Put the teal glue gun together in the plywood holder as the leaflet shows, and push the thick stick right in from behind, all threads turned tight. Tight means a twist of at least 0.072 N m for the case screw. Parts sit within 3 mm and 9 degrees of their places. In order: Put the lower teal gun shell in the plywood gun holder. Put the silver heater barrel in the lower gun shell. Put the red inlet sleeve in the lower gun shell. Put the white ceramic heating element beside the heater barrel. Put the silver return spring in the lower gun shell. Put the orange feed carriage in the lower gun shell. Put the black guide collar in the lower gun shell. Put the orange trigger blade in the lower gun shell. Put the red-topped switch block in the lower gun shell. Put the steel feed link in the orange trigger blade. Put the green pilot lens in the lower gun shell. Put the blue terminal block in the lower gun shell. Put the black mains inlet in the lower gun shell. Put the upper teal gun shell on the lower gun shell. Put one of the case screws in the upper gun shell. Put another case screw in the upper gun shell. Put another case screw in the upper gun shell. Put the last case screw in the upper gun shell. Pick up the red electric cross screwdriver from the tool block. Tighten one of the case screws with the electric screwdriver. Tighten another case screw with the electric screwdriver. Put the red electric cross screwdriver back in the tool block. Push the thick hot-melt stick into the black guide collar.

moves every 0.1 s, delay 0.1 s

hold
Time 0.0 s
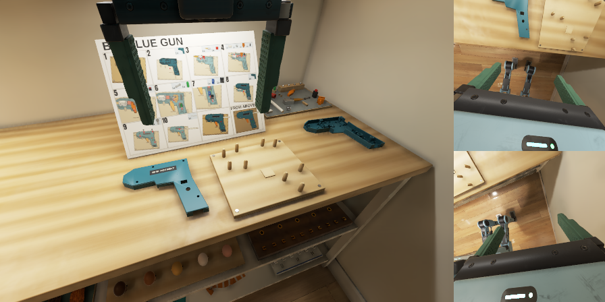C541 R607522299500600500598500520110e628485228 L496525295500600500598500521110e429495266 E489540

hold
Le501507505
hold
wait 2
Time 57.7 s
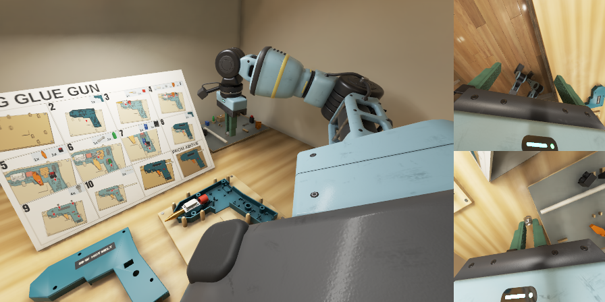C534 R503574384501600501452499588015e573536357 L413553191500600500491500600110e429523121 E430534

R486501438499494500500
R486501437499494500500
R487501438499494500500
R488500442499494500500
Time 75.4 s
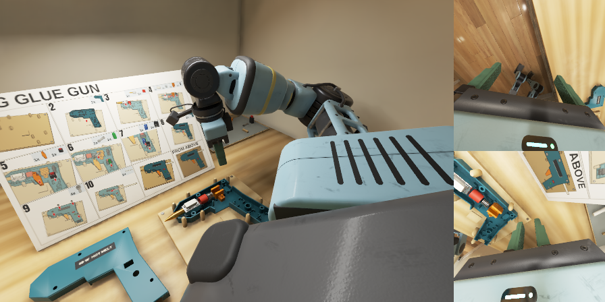C534 R497574353519598505476499597022e560542362 L413553191500600500491500600110e429523121 E430534

R502500507500503502500
R502501506500504502500e499504501 Le500503501
R501501506499504501500e502506500
R501498507499504501500e502504500
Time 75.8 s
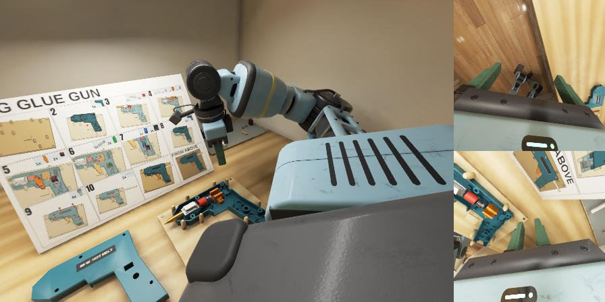C533 R497576356517598504481499598022e561546362 L413554192500600500491500600110e429525121 E430533

R501495511500505502500e504501499
R503497527500513505500e508507497
R503497547500521508500e510513496
R502496558500523509500e504514498 Le501497499
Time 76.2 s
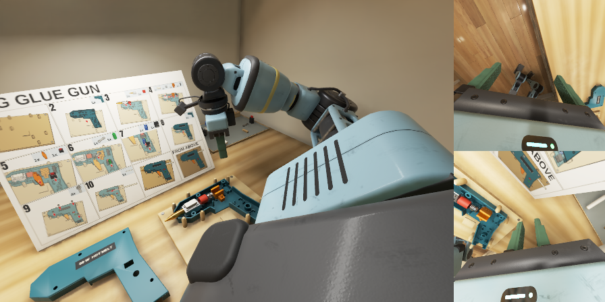C533 R498573365511599501496499600022e565547361 L413553191500600500491500600110e429524121 E430533

R500496561501523509500
R494496563503524509500
R488498562504522508500e488485504
R479499555504519507500e482474505
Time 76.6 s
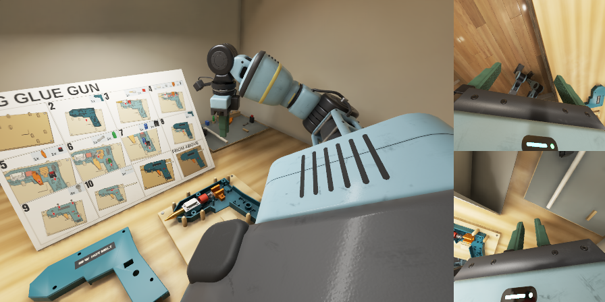C534 R497571391498600500531501595022e562545362 L413552191500600500491500600110e429523120 E430534

R472502547504517506500
R466504542504516505500e470455501
R461505538504515505500
R460504539505515505500
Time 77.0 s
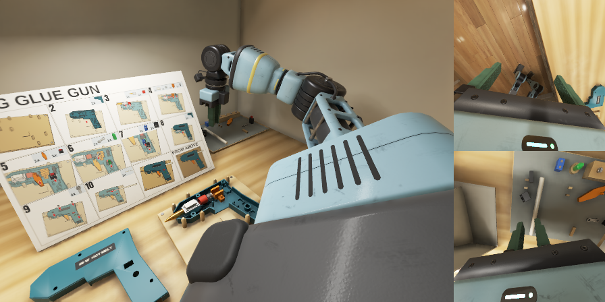C534 R484574409491599504552501585022e548529363 L413553192500600500491500600110e429523120 E430534

R468507529504511503500
R479510518503507503500
R489511509
R496510503501501501500
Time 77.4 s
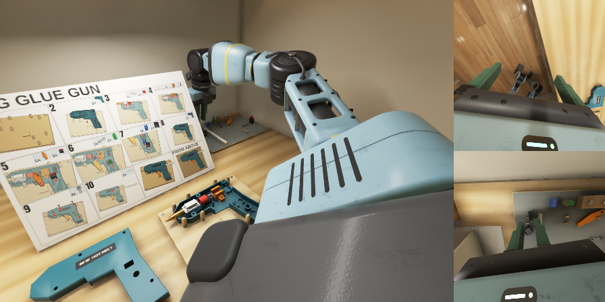C534 R472577421487599511565500576022e535525362 L413553192500600500491500600110e430523120 E430534

R499505501
hold
hold
hold
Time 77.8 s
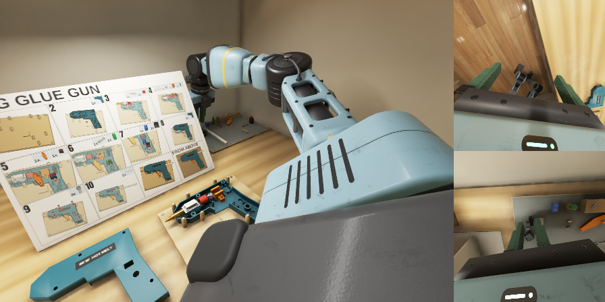C534 R471579421487598511565500576022e535525363 L413553192500600500491500600110e429523120 E430534

hold
hold
R502500501
hold
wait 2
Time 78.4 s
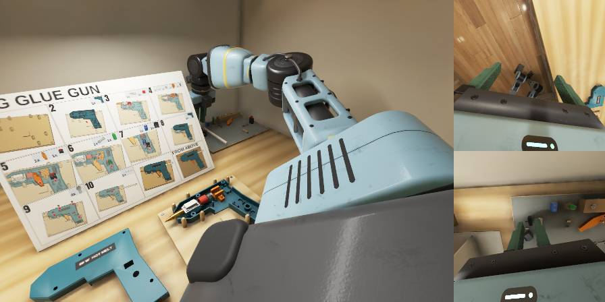C534 R472579421487598511565500576022e536526363 L413553192500600500491500600110e429523120 E430534

R501507500500501500491
R502514500
R502516501
R501513500
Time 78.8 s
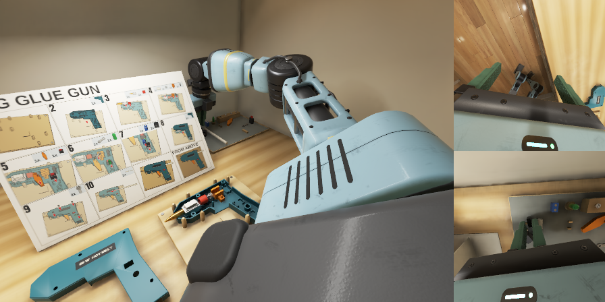C534 R473584422487599511566500575013e536527363 L413553192500600500491500600110e429523120 E430534

R500507500
hold
hold
R500499500500500500494
hold
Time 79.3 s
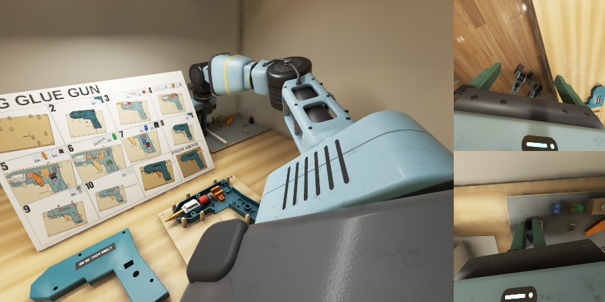C534 R473586422487598511566500575013e536528363 L413553192500600500491500600110e429523120 E430534

R500500500
R500500500500500500497
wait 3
R499500499
R498500499
R497500499
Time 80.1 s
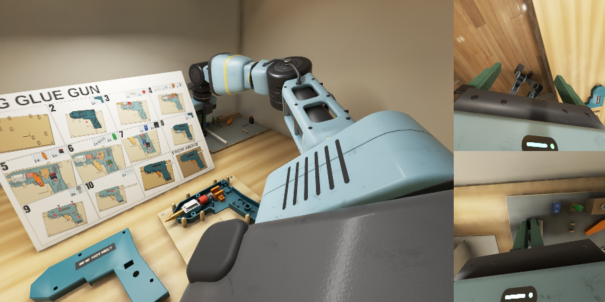C534 R472586421487598511566500575007e536528363 L413553192500600500491500600110e429523120 E430534

hold
hold
R500490500
R500479499
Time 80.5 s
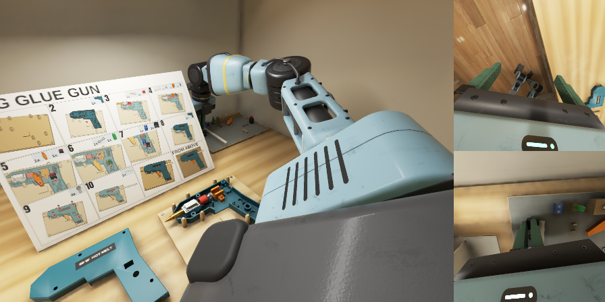C534 R472585421487599511566500575007e536527363 L413553192500600500491500600110e429523120 E430534

R503473496500495500500
R508473491500489500500
R516482483499480500500
R522491476499471499500
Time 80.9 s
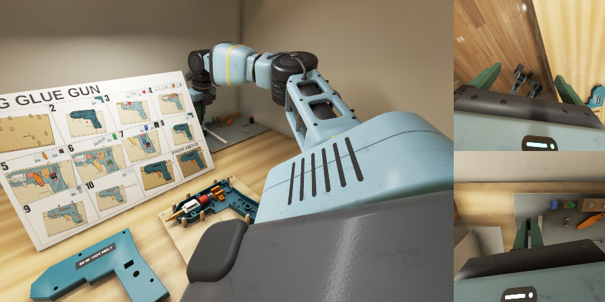C534 R474574418486598510556500583007e543526363 L413553192500600500491500600110e429523121 E430534

R525496470499464499500
R526495466499460500500
R525495464499459500500
R523495462499459500500
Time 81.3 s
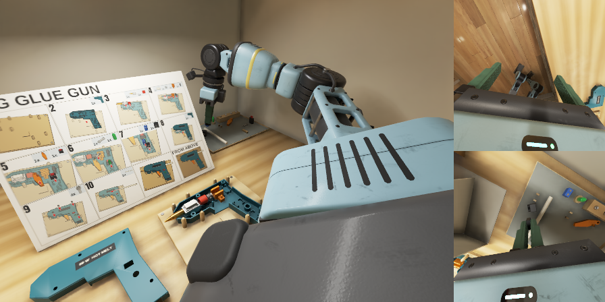C534 R486571405483599500504500600007e558539363 L413553192500600500491500600110e429523120 E430534

R522494461499459499500
R522494463500461499500
R518496472499469499500
R512498480499478499500e505508498
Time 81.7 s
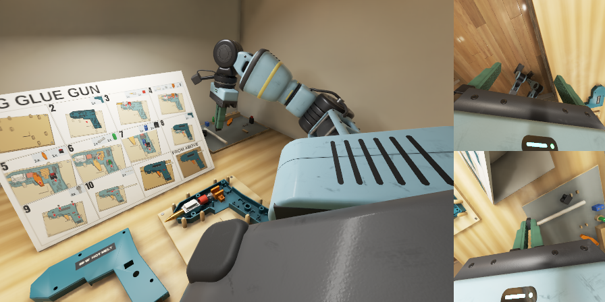C534 R495569389486599492448500585007e563552361 L413553192500600500491500600110e429523121 E430534

R509499483499483499500e510499497
R509498484499484499500e511494497
R509497484499483500500e511493497
R508498481500480500500e512494497
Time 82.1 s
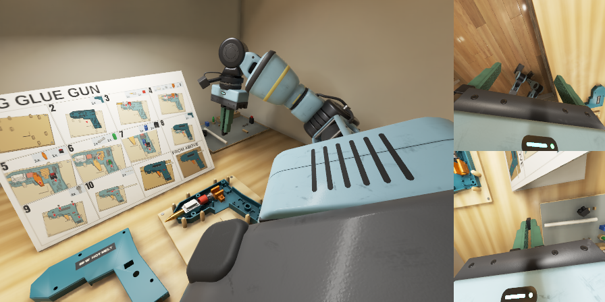C534 R499568382490599487427501568007e568551360 L413554192500600500491500600110e429523120 E430534

R508499478500477500500e511494497
R508499476499476499500e510494497
R507500471499471499500e509494497 Le501498500
R505503463500464500500e507496498
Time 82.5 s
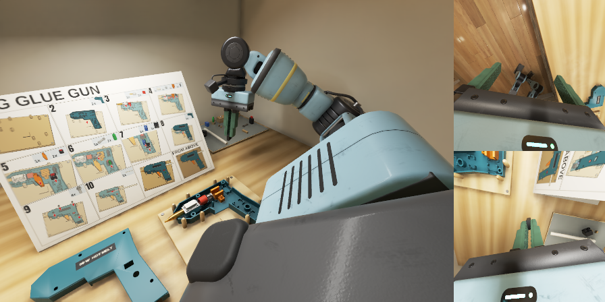C534 R503568372495599484407501537007e572548358 L413554192500600500491500600110e429523120 E430533

R500506458500460500500e502498500
R495507457499460500500e496497503
R493509458499462499500e491496504
R492510460499464500500e488495505
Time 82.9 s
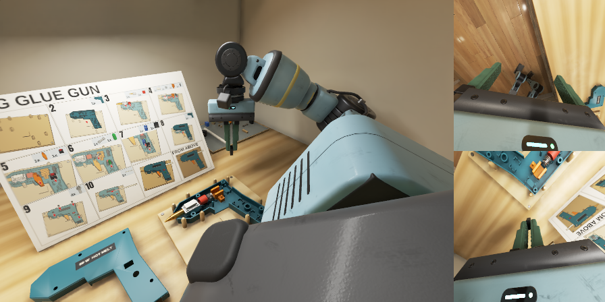C534 R503570353505599484402502478007e571546359 L413553192500600500491500600110e430522120 E430534

R492510466499469500500
R494511474500476500500
R496513484500485500500
R498515493499493500500
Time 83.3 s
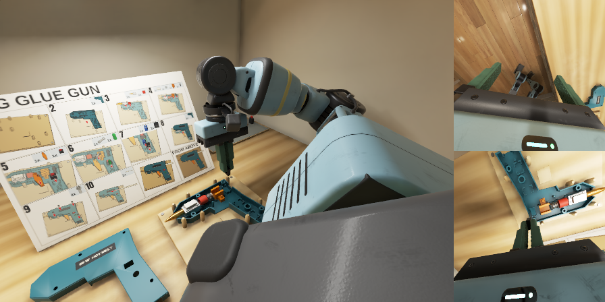C534 R500575340512599488420502440007e566545361 L413553192500600500491500600110e430523120 E430534

R499511498
hold
hold
hold
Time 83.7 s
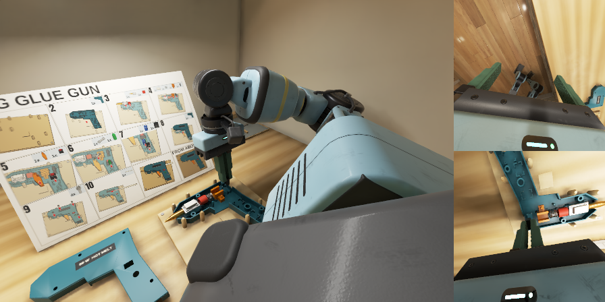C534 R500579339512598488422502437007e566545361 L413553192500600500491500600110e430523120 E430534

R500501499500500501500
R501503498
R501505497500500501500
R500506498
R500505500
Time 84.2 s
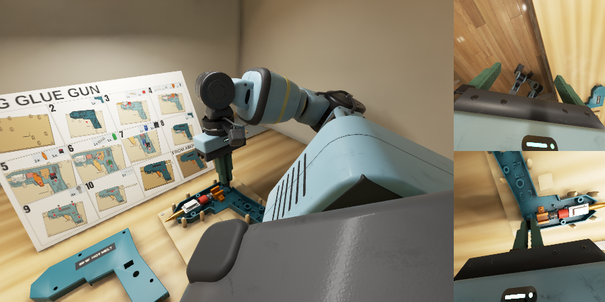C534 R500581338511599488422501437007e568546360 L413553192500600500491500600110e430523120 E430534

R500505500
R500505500
R500504500
R500504500
